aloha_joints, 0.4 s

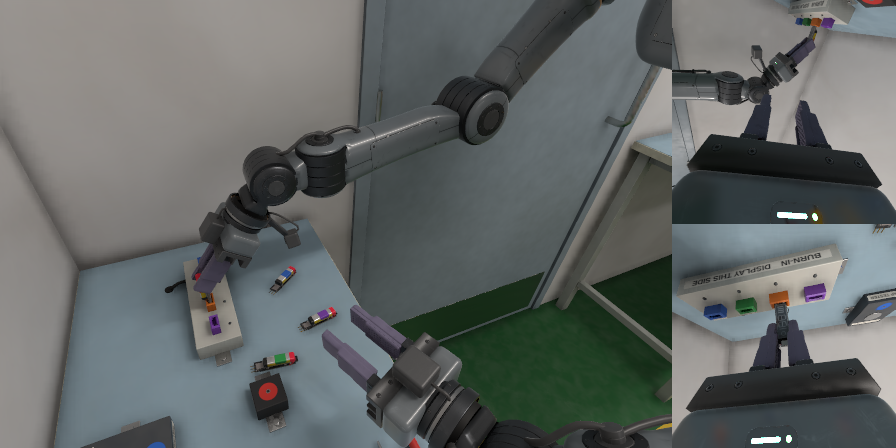R joints 38 -1 1 49 5 -51 -2, 759 -249 93, 60 -3 -80, 6 100 0, 16. L joints 40 18 -49 52 -35 38 29, 627 -10 174, 32 -95 0, 94 32 -12, 36. Torso joints 528. Base. Camera 767 232 547, -36 -71 -61, -90 44 2
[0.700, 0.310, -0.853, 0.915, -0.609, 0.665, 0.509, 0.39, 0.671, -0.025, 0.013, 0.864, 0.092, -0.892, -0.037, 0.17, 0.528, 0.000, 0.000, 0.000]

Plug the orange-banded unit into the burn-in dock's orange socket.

[0.696, 0.313, -0.851, 0.922, -0.610, 0.662, 0.510, 0.39, 0.669, -0.026, 0.015, 0.837, 0.089, -0.868, -0.035, 0.01, 0.527, 0.000, 0.000, 0.000]
